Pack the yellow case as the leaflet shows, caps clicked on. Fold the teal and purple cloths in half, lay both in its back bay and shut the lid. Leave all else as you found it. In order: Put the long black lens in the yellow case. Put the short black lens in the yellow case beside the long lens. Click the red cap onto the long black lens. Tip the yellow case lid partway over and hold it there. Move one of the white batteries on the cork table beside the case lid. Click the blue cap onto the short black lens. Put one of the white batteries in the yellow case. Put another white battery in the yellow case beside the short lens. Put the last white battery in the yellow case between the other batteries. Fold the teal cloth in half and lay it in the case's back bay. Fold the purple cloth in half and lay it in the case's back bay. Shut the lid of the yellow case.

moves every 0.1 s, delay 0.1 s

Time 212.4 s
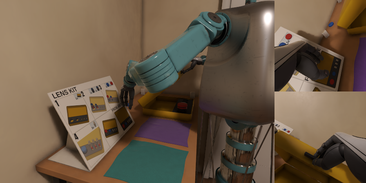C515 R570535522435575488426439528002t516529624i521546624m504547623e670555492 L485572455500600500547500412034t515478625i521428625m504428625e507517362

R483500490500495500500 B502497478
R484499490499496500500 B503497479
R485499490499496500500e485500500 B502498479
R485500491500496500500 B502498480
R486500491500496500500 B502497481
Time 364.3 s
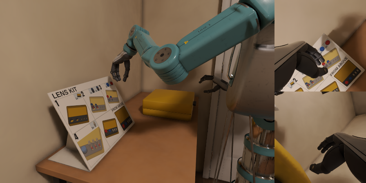C515 R600559505435544562456412517050t515514624i522579625m504579625e692529431 L477537450500600500586500449018t515470624i521437625m504436625e519514372

hold
hold
hold
hold
hold
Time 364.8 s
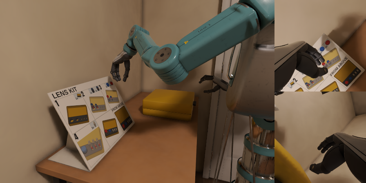C515 R600559505435544562456412517050t515514624i522579625m504579625e692529431 L477537450500600500586500449018t515470624i521437625m504436625e519514372

done
